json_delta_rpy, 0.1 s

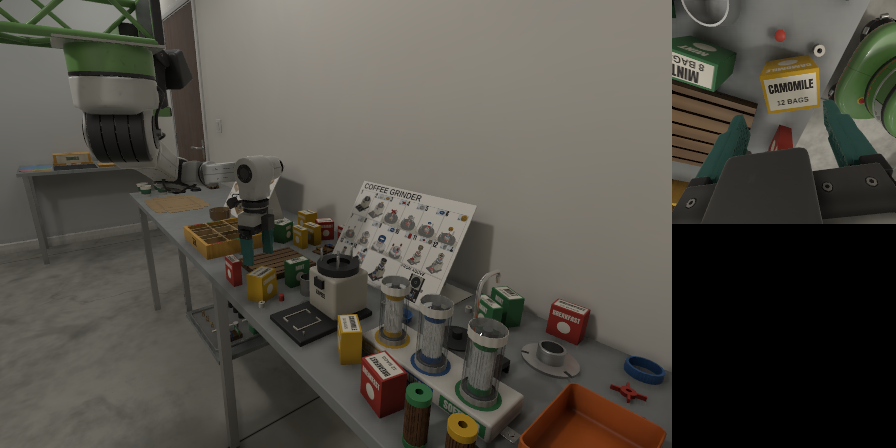R 602 8 118, 0 0 -100, -86 -50 0, 80. Base. Camera 228 -823 483, 58 76 -30, 80 -60 1

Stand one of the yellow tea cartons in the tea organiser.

{"arm": {"position": {"x": -0.6, "y": -2.6, "z": -0.2}}}
